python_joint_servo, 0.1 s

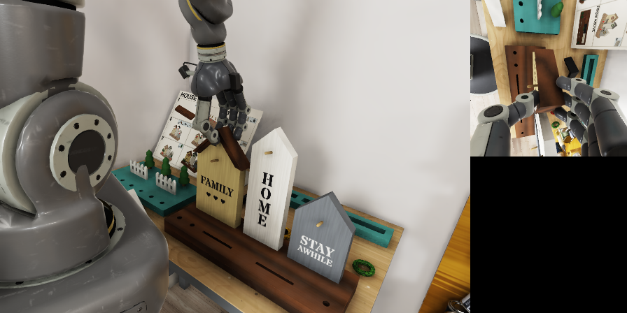R joints -33 3 1 128 -20 42 16, 445 226 276, 24 5 -97, 95 21 24, 29, tips 0 -24 175, 30 21 177, 0 28 179, -30 22 177. Torso joints 802. Base. Camera 41 -315 492, 60 71 -38, 78 -62 8
arm.servo_j([-0.568, 0.056, 0.017, 2.228, -0.341, 0.739, 0.282])
arm.gripper.move(0.029)
arm.move_thumb(0.000, -0.024, 0.175)
arm.move_index(0.030, 0.021, 0.177)
arm.move_middle(0.000, 0.028, 0.179)
arm.move_ring(-0.030, 0.022, 0.177)
torso.move(0.802)
base.move(0.000, 0.000, 0.000)

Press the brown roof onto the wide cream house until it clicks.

arm.servo_j([-0.567, 0.077, 0.018, 2.232, -0.332, 0.720, 0.286])
arm.gripper.move(0.014)
arm.move_thumb(0.000, -0.001, 0.165)
arm.move_index(0.030, 0.011, 0.174)
arm.move_middle(0.000, 0.006, 0.170)
arm.move_ring(-0.030, 0.014, 0.176)
